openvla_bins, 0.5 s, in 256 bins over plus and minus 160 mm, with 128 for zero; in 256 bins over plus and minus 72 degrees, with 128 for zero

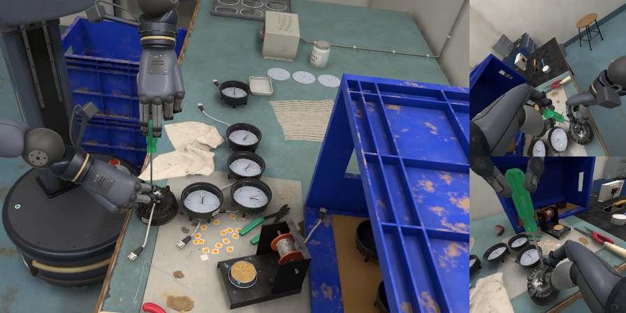R -177 68 888, 43 21 88, 72 51 -47, 0, tips 16 40 124, 24 52 125, 6 51 125, -10 43 56, -22 42 51. L -151 -56 777, -11 74 66, -16 -67 72, 10, tips 15 -34 124, 25 -58 125, 6 -60 124, -10 -43 56, -22 -42 51. Camera 743, 9 -74 -67

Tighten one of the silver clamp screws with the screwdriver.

127 128 128 128 128 128 0 127 128 129 128 129 129 128 128 128 128 128 128 128 128 128 124 127 129 129 128 128 0 128 128 128 128 129 127 128 128 128 128 128 128 128 128 128
